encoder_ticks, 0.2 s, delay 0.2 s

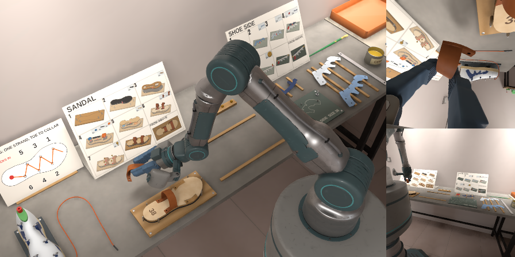R joints -42 50 120 -34 -47 6, 427 486 150, 26 77 -57, -95 32 0, 27. Torso joints 301. Base. Camera -464 573 1354, 63 -20 -75, -31 -95 0
1574,2618,3414,1666,1517,2121,27,301,0,0,2048

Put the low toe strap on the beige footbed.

1517,2587,3537,1972,1442,2044,0,301,0,0,2048
